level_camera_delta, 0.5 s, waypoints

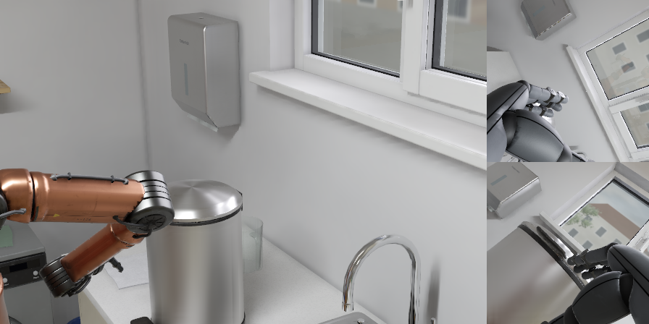R -288 757 1635, 46 58 67, 33 -81 48, 81, tips 13 -10 103, 18 89 104, 3 90 105, -11 90 102. L -614 259 1644, 96 -17 -23, -28 -42 -86, 81, tips 13 10 103, 18 -89 104, 3 -89 105, -11 -90 102. Camera 1972, -1 32 95, 100 2 0

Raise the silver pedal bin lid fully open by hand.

R495516560500500500500t500500500i500500500r500500500 L500500500
